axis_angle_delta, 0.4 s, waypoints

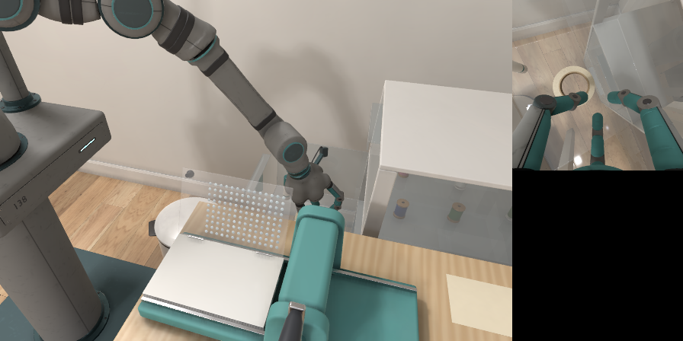R 643 383 119, 34 25 -91, 63 -78 2, 41, tips 0 -31 179, 26 16 179, -26 15 178. Camera 687 -372 856, -23 74 -63, 96 29 -1

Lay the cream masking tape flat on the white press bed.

position: 0.6 0.7 -9.0; rotation: 0.66 0.28 -0.70 0.5; gripper: 4.1; thumb: 0.0 0.0 0.0; index: 0.0 0.0 0.0; middle: 0.0 0.0 0.0
